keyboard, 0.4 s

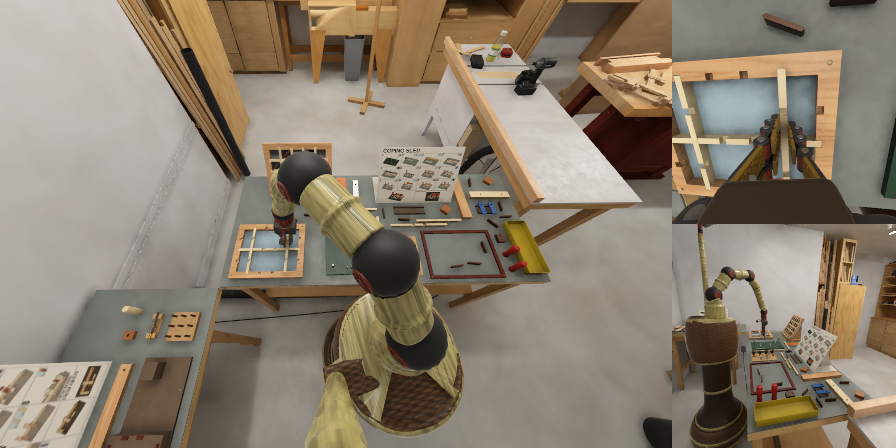R -230 986 466, -12 99 0, 99 12 2, 11. Base. Camera 1884, 0 87 50, 100 0 0

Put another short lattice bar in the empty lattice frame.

> a4 f7 l5 x11
